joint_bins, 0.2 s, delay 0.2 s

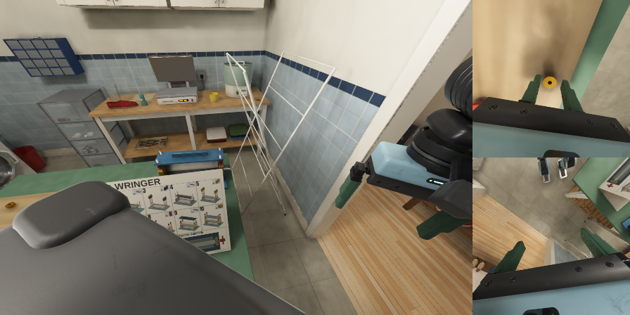R joints 102 29 -62 116 -76 115 -90, 346 -116 1193, 0 0 -100, 0 100 0, 110. L joints 118 141 -113 53 -95 73 -138, -218 772 861, -1 -1 -100, -80 -60 2, 40. Torso joints 505. Base. Head 27 40. Camera 106 39 1440, 68 35 -64, 45 -89 0

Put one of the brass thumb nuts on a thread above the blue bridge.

128 128 128 128 128 128 128 255 133 126 124 122 128 126 126 92 128 128 128 128 128 128
